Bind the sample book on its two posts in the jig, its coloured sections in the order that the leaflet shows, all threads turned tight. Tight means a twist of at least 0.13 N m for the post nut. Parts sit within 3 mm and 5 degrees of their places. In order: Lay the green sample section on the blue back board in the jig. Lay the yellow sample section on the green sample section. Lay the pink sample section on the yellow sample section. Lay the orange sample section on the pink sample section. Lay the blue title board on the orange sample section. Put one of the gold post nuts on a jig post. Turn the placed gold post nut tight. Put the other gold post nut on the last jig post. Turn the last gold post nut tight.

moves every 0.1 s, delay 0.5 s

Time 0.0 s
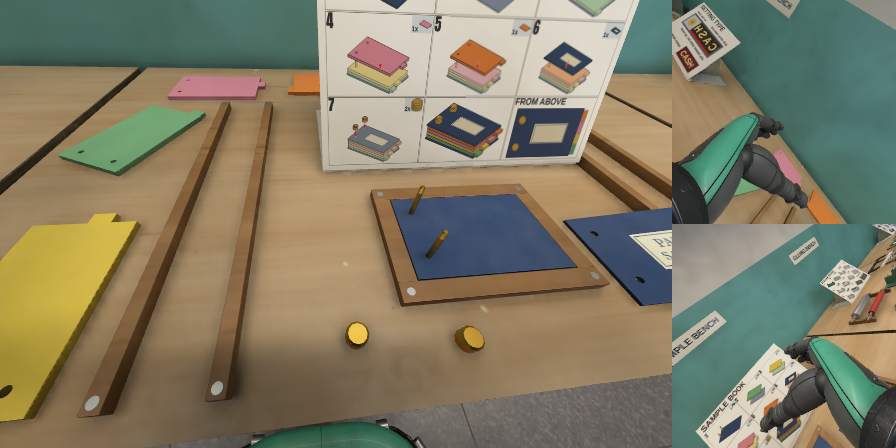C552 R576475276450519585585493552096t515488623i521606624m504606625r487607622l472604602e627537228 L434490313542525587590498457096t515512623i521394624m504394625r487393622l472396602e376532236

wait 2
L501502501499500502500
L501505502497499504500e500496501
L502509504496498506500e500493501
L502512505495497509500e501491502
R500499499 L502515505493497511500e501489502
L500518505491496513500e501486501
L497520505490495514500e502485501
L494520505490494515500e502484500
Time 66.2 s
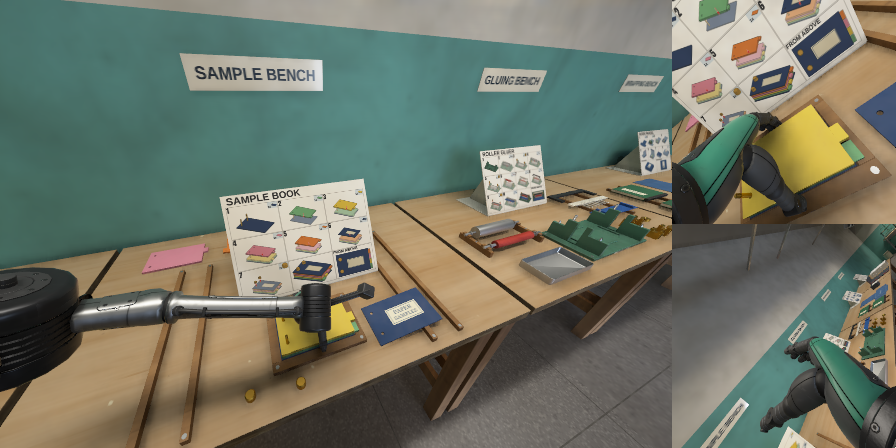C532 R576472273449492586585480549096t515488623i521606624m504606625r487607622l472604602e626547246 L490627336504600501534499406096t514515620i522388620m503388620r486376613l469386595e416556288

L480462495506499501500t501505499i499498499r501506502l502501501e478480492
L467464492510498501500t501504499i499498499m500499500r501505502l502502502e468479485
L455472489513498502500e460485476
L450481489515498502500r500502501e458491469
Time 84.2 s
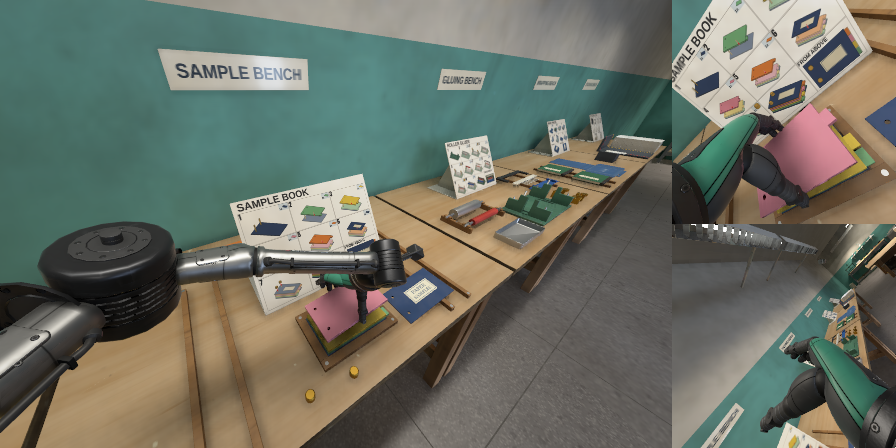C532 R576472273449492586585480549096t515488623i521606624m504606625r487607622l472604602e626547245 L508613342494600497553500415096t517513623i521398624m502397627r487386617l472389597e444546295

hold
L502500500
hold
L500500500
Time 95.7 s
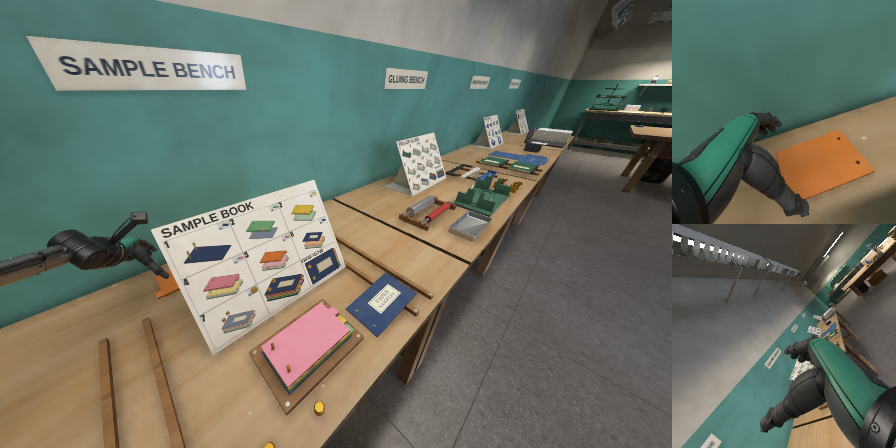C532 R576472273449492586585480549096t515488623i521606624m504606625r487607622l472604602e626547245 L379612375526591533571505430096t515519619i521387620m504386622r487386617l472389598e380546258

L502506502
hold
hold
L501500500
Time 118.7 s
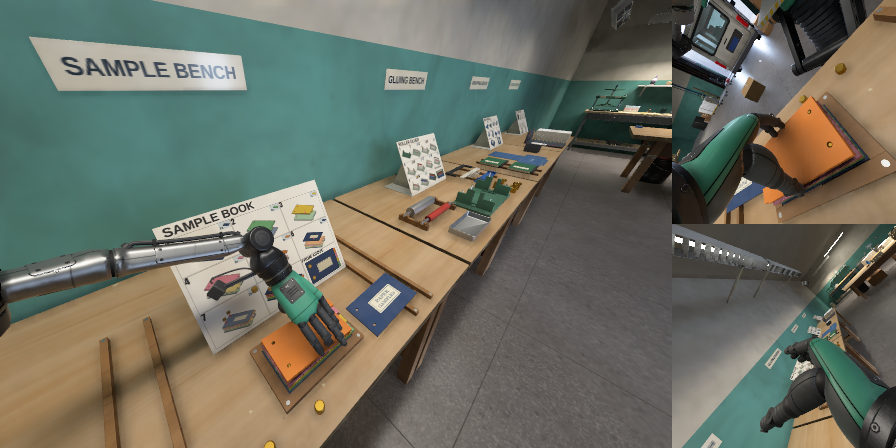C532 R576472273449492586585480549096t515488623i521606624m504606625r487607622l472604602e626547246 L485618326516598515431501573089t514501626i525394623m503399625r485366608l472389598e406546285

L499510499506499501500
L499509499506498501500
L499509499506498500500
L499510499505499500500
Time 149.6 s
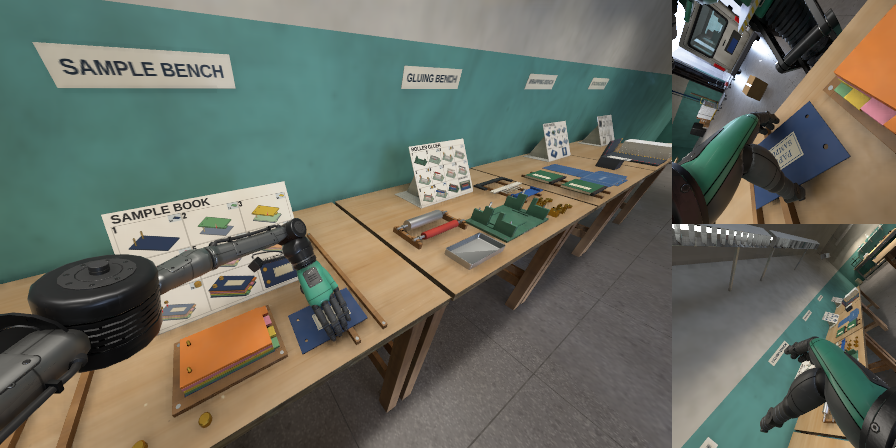C532 R576472273449492586585480549096t515488623i521606624m504606625r487607622l472604602e626546245 L493626343521597510455501589096t515505624i521380617m504383620r487385617l471389597e436556293

hold
L501500499t500501500m500501500
hold
hold
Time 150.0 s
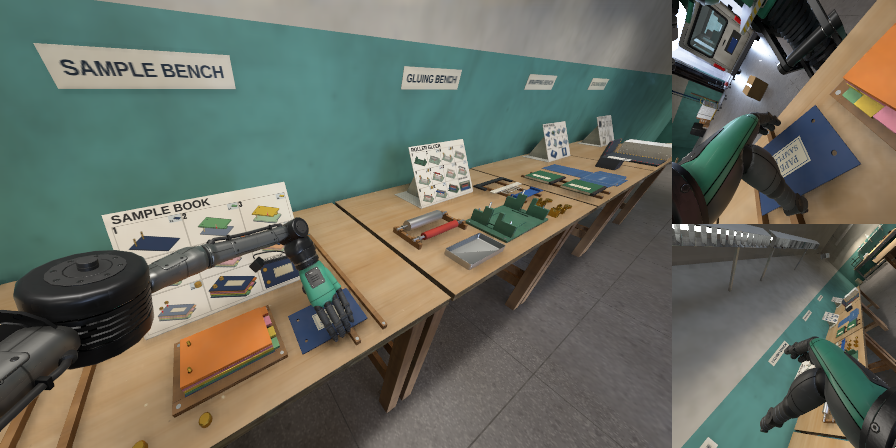C532 R576472273449492586585480549096t515488623i521606624m504606625r487607622l472604602e626547245 L495625340521597510455500589096t515517619i521385619m504385621r487386617l471389597e434555293

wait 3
L500500500
L499502501499501499500
L499504503
L499505503500501500500
L499505502
L500505501
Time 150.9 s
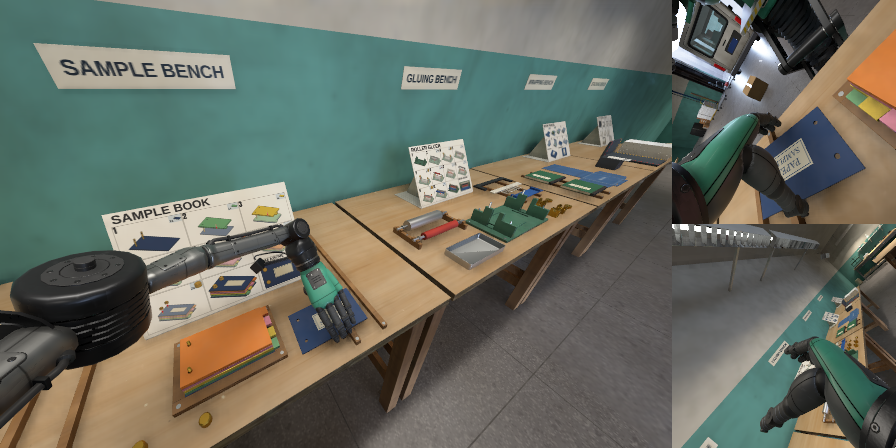C532 R576472273449492586585480549096t515488623i521606624m504606625r487607622l472604602e626546245 L495625340521597510455501589096t515519619i521387620m504386621r487386617l471389597e434554293

L500505501
L500505500
L501505500
hold
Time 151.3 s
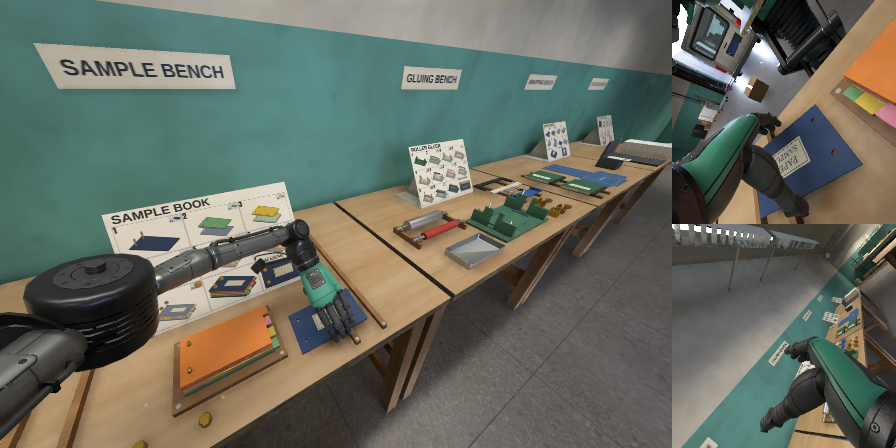C532 R576472273449492586585480549096t515488623i521606624m504606625r487607622l472604602e626546245 L495626340522597509456502590096t515519619i521387620m504386621r487386617l471389597e436556293

L500501500
hold
hold
Lt500501500i500504502m500503503
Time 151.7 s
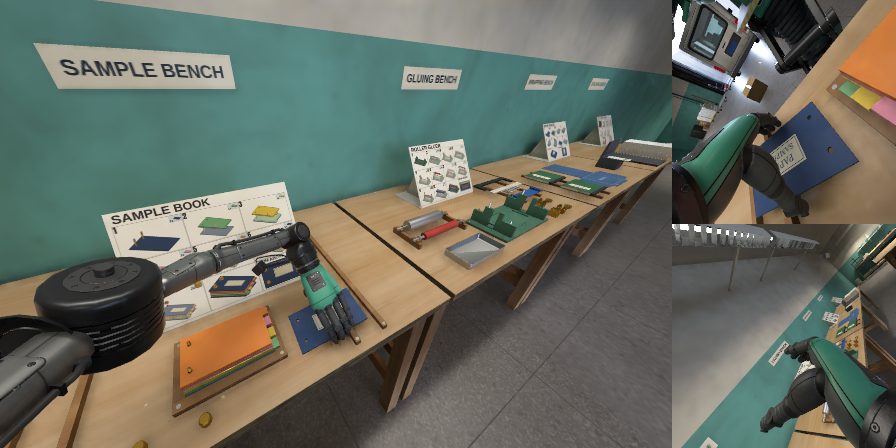C532 R576472273449492586585480549096t515488623i521606624m504606625r487607622l472604602e626546245 L495629341521597509456501590096t515519619i521387620m504386621r487386617l471389597e437557293

Lt501492504i501509503m500509502
Lt501490504i502509503m499509502
Lt502490504i503509503m498509502
Lt502481505i505505502m497504502
Lt501483505m495504502
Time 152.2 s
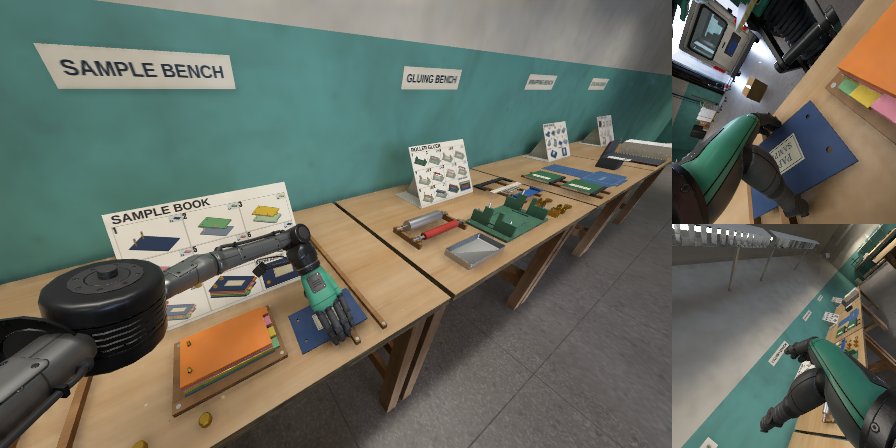C532 R576472273449492586585480549096t515488623i521606624m504606625r487607622l472604602e626546245 L495629341521597509456501590096t515520619i521387620m504386621r487386617l471389597e438558293

Lm495504503
Li501507502m496504502
Li500507502m498506502
Lt501486504
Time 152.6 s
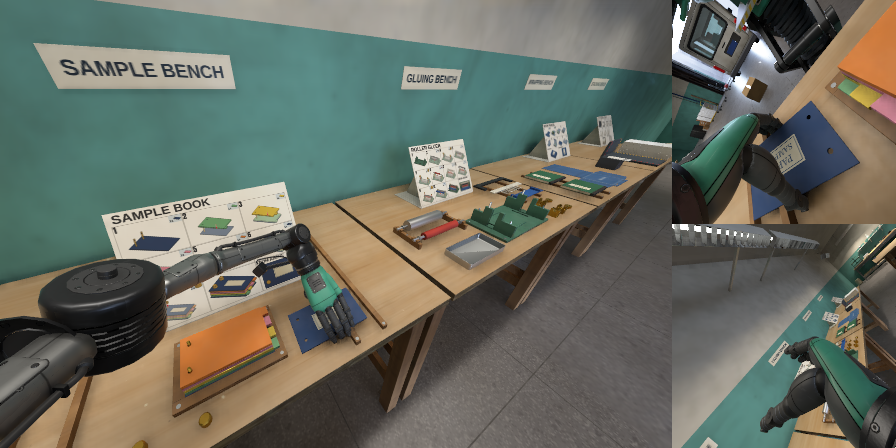C532 R576472273449492586585480549096t515488623i521606624m504606625r487607622l472604602e626547245 L495629341521597509456501590096t516516621i523394623m503394624r487386617l471389597e438558293

hold
hold
L500501500
L500500500
L500498500
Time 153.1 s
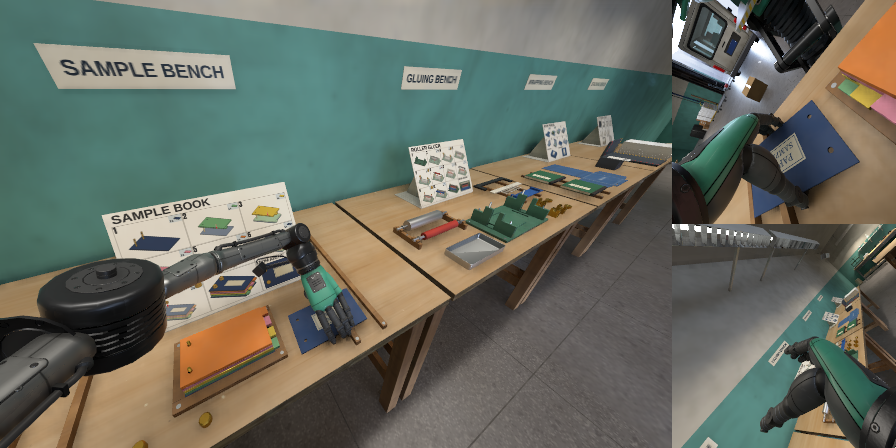C532 R576472273449492586585480549096t515488623i521606624m504606625r487607622l472604602e626547245 L495629341521597509456501590096t516513622i526392622m499392626r486386618l471389597e438557293

L500497500
L500496499
L500495499
L500494500
L500492500
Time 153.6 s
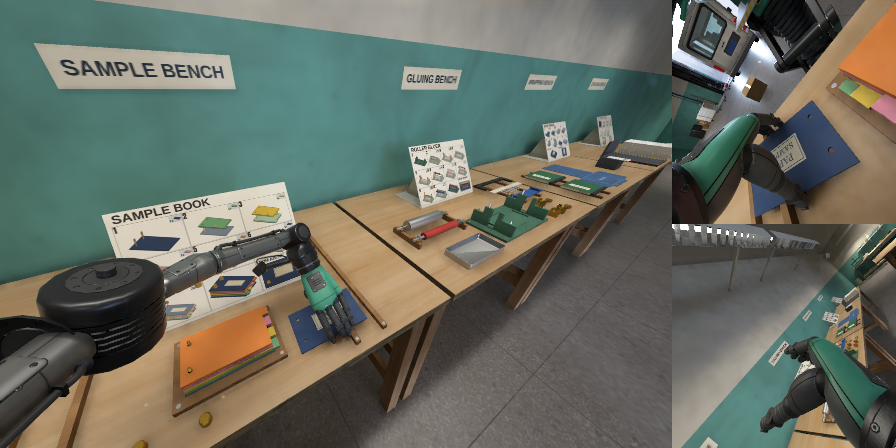C532 R576472273449492586585480549096t515488623i521606624m504606625r487607622l472604602e626547245 L495629341521597509456501590096t516514622i525392622m499392626r486386618l471389597e437557293

L500491500
L499490500t501491502
L500490500t501498501i501502501m498502501
L500490500t500495501i501501501
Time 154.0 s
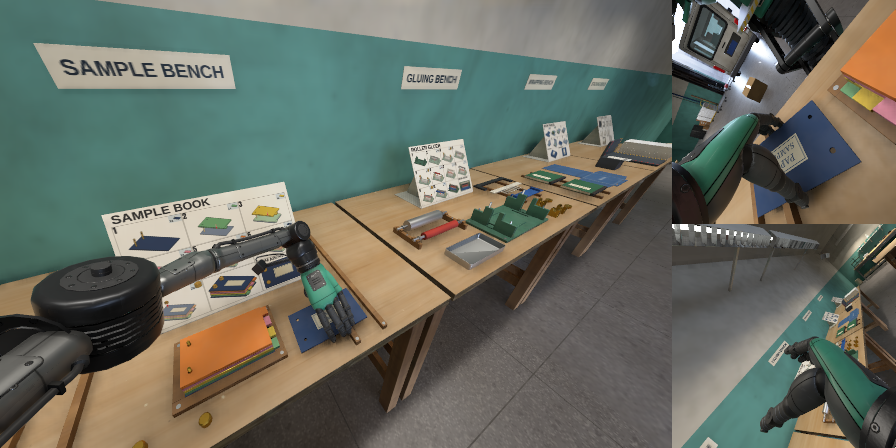C532 R576472273449492586585480549096t515488623i521606624m504606625r487607622l472604602e626546245 L495627341521597509456501590096t517512623i525393622m499393626r486386618l471389597e437557293

L500492500t500495501
L500495500e499495501
Le500496501
hold
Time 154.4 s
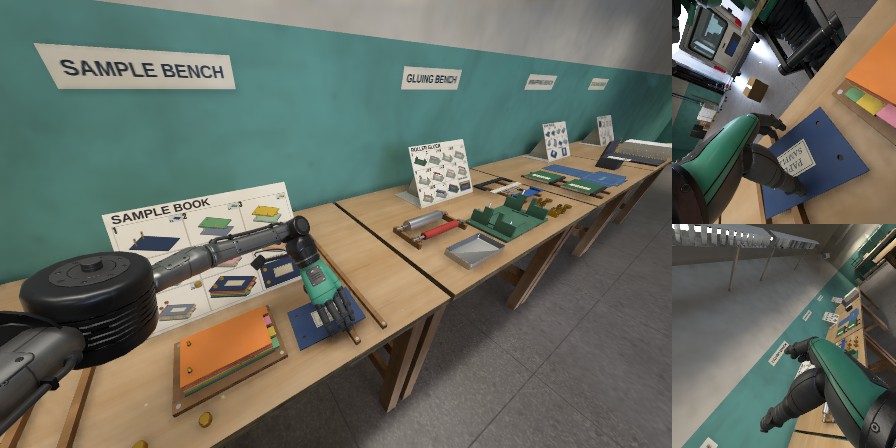C532 R576472273449492586585480549096t515488623i521606624m504606625r487607622l472604602e626547245 L495623341521597509456501590087t517500626i526399624m499398627r486386618l471389597e435555293

hold
L499501500t498517496i494496500m504495498r501507504l501506505
L499502501t498523493i495489496m504492496r502501501l501501501
L498503502501501500500t498522492i496488495m504491495r501499500l500499500
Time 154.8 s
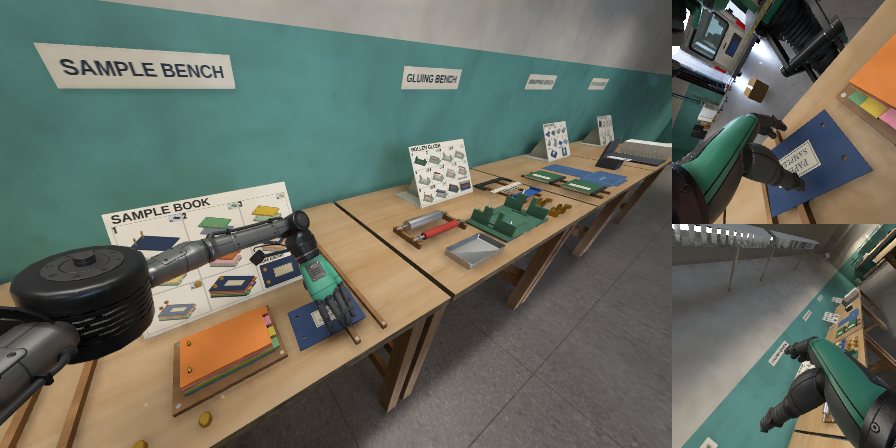C532 R576471273449492586585480549096t515488623i521606624m504606625r487607622l472604602e626546245 L495621341521597509456501590082t517496627i527400625m498398628r486386618l471389597e435553294

L498504502i499492496m503492496r501496498
L498504502501501501500m502495497
L498505502t500501499
L498504502501501501500l500499499
L497504502
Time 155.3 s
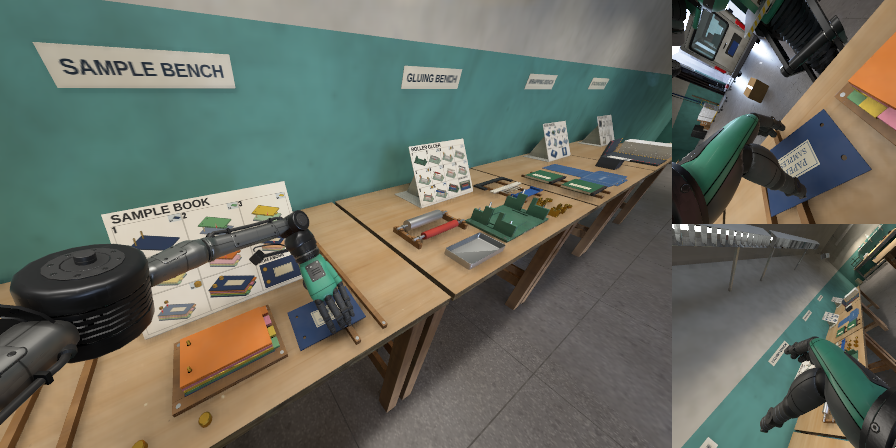C532 R576471273449492586585480549096t515488623i521606624m504606625r487607622l472604602e626546245 L495621341521597509456501590096t516508624i522395624m501395626r487390620l472392600e435553294

L498503502
L498503501l500497498
L499501501
hold
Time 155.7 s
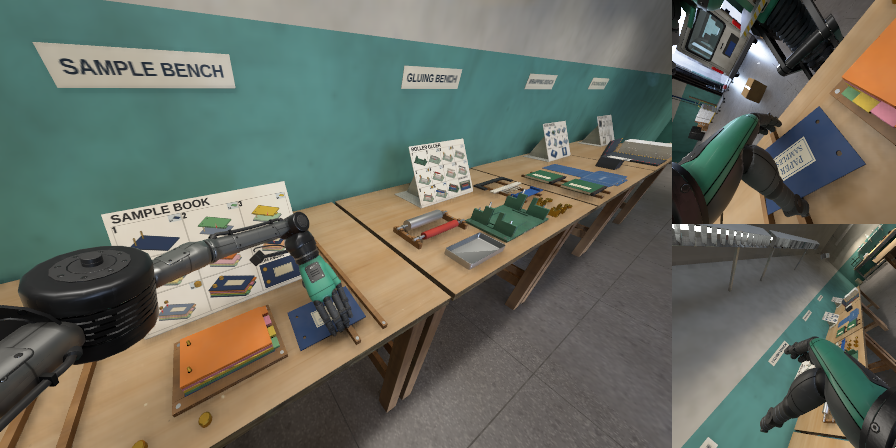C532 R576471273449492586585480549096t515488623i521606624m504606625r487607622l472604602e626546245 L494623342521597510458500591096t515520619i521387620m504387621r488386618l472390598e436554294

L500500500501501500500l500500499
Ll500501500
L500500500500500500500
hold
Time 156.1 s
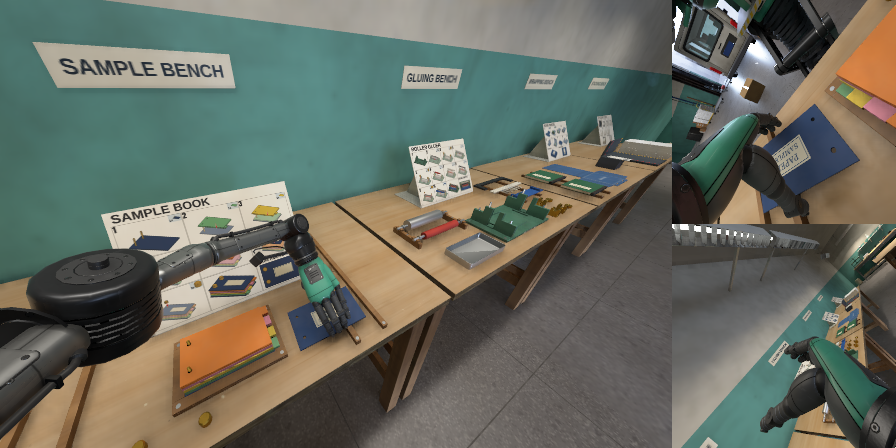C532 R576471273449492586585480549096t515488623i521606624m504606625r487607622l472604602e626546245 L493624343520597510458499591096t515519619i521387620m504387621r488386618l472391599e437554294

Ll500500501
hold
Li501498499m500499501r498495499
Lr498490495
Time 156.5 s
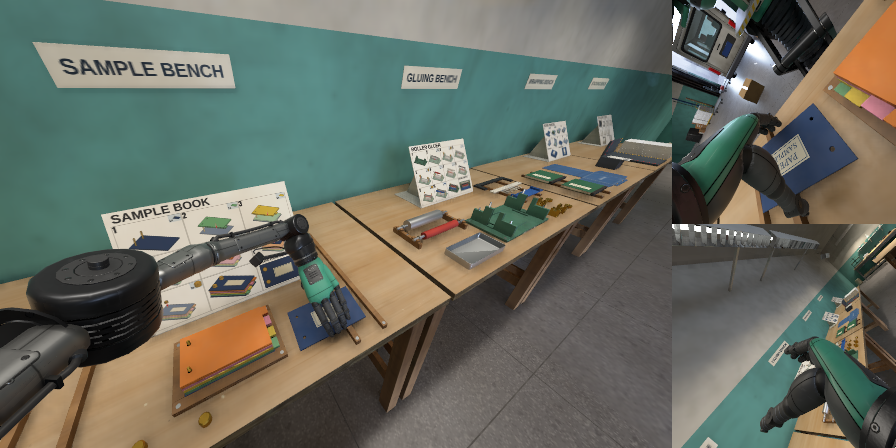C532 R576471273449492586585480549096t515488623i521606624m504606625r487607622l472604602e626546245 L493625343520597511459498591096t515519619i521387620m504387621r488386618l472389597e437554294

Li501498500m500499501r498490495
Lm500498500r499492496
Li500499500m500497500
Li500496498r499497499
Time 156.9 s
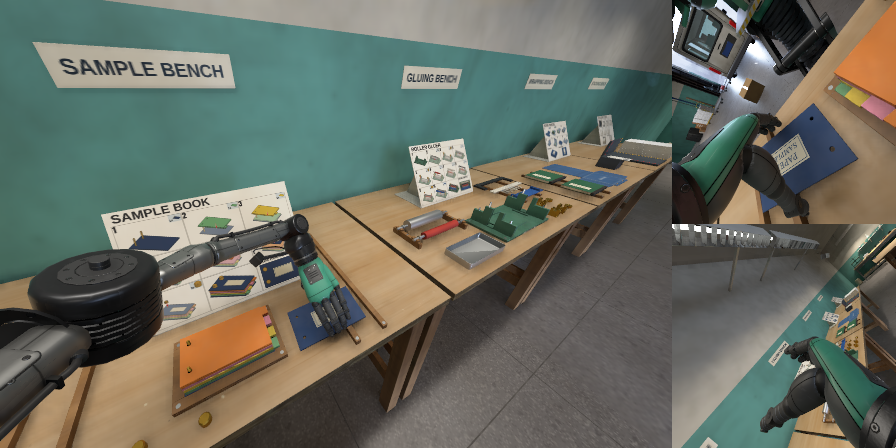C532 R576471273449492586585480549096t515488623i521606624m504606625r487607622l472604602e626546245 L493625343520597511459499591096t515519619i521387620m504387621r488386618l472389597e437554294

Lm500497500r499497498
Lm500497500
Lr500498499
Lm500497500
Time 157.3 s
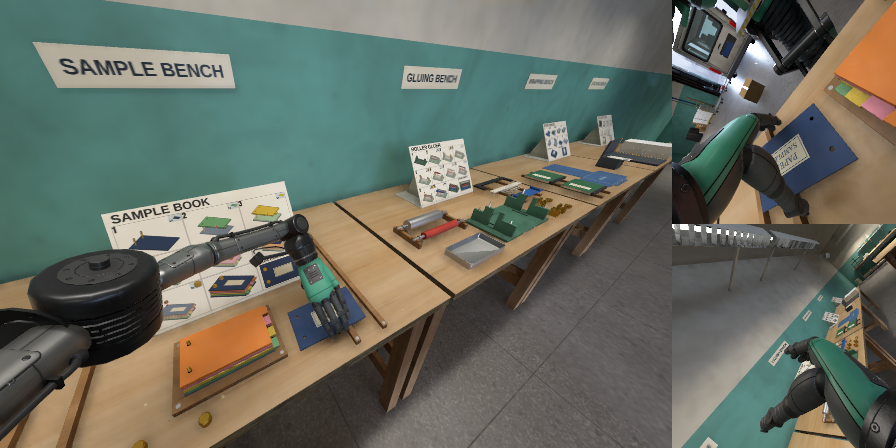C532 R576471273449492586585480549096t515488623i521606624m504606625r487607622l472604602e626546245 L493625343520597511459499591096t515519619i522384620m504385622r486375613l472389598e437554294

Lm500497500
Lm500497500
hold
hold
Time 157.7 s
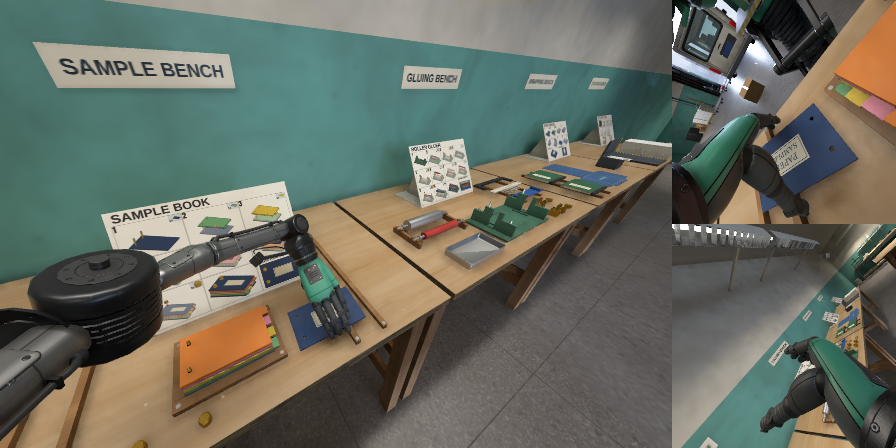C532 R576471273449492586585480549096t515488623i521606624m504606625r487607622l472604602e626546245 L493625343520597511459499591096t515519619i523380618m504381622r485371611l472389598e437554294

L500502500
L500504500
L501505500
L501506500
L501506500
L500506501
